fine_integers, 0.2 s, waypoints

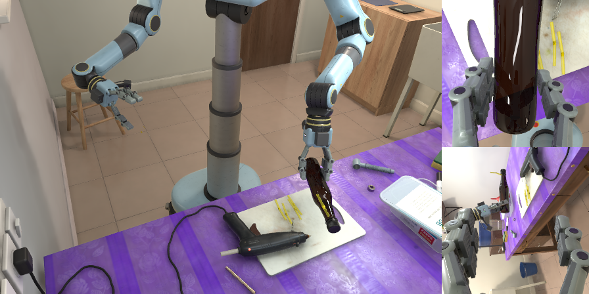R 494 -47 978, 13 96 -25, 13 -27 -95, 84. L 357 487 877, 31 20 -93, 53 -85 0, 49. Camera 1114 600 1527, -69 -38 -61, -50 87 2
49355,-4690,97834,-18278,-282,-2184,8386,35651,48683,87677,-28652,-8277,-5486,4898

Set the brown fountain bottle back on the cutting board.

49445,-4742,97840,-18299,-431,-2267,8384,35379,48639,79986,-28445,-8211,-5600,4358
